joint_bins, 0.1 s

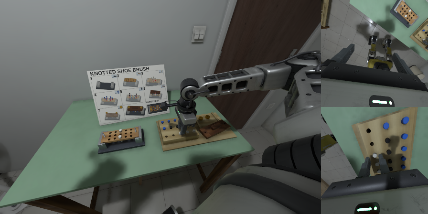R joints 109 73 -123 126 -94 75 -17, 338 -293 80, 0 0 -100, 94 -34 0, 25. L joints 153 40 -110 107 -39 100 -117, 303 156 407, 0 0 -100, 0 -100 0, 110. Torso joints 387. Base. Head -31 39. Camera 113 -44 471, 67 -40 -63, -52 -86 0

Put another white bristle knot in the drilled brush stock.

126 127 127 127 126 126 129 57 128 128 128 128 128 128 128 255 128 128 128 128 128 128
